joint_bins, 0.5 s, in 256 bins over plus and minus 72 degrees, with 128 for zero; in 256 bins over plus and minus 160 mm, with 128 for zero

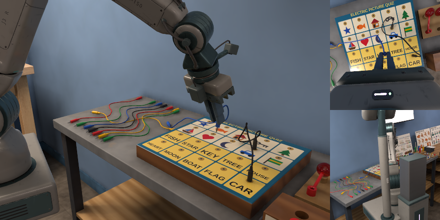R joints 22 21 -17 103 32 44 -62, 539 -270 967, 39 4 -92, 9 -100 0, 10. Torso joints 438. Base. Camera 96 -759 1222, 48 81 -34, 86 -51 0

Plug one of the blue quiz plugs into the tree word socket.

147 142 144 126 160 113 94 0 128 128 128 128
